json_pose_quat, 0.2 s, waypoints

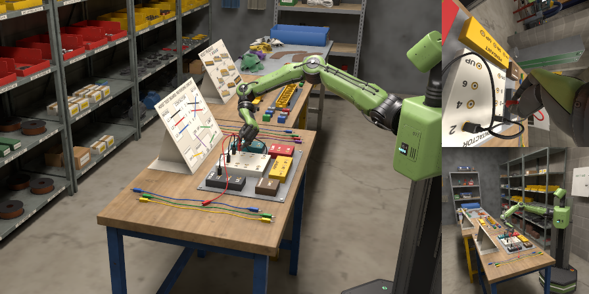R 488 -486 906, 60 13 -79, -21 98 1, 1, tips 16 35 124, 16 58 126, 6 45 63, -10 43 56. Base. Camera 1358 1101 1676, -41 -82 -40, -90 44 1
{"arm": {"position": [0.488, -0.486, 0.906], "rotation": [0.325, -0.096, 0.940, 0.038], "gripper": 0.001, "thumb": [0.016, 0.035, 0.124], "index": [0.016, 0.058, 0.126], "middle": [0.006, 0.045, 0.063], "ring": [-0.010, 0.043, 0.056]}, "base": [0.000, 0.000, 0.000]}

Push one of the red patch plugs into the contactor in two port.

{"arm": {"position": [0.493, -0.481, 0.891], "rotation": [0.329, -0.082, 0.941, 0.025], "gripper": 0.000, "thumb": [0.018, 0.052, 0.118], "index": [0.019, 0.040, 0.119], "ring": [-0.010, 0.044, 0.056]}}
